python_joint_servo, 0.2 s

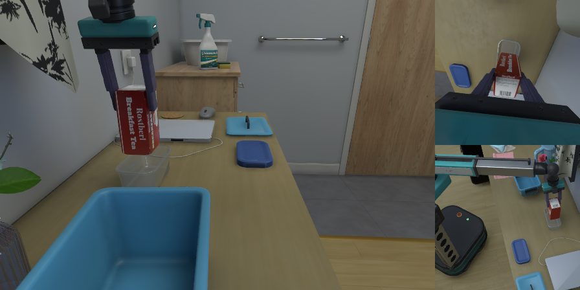R joints 68 94 322 -13 -89 68, 319 -823 189, -17 -16 -97, 69 -73 0, 65. Torso joints 626. Camera 568 -282 312, -62 -70 -35, -75 66 0
arm.servo_j([1.187, 1.634, 0.322, -0.220, -1.547, 1.192])
arm.gripper.move(0.065)
torso.move(0.626)

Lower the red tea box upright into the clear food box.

arm.servo_j([1.186, 1.636, 0.321, -0.223, -1.548, 1.197])
arm.gripper.move(0.058)
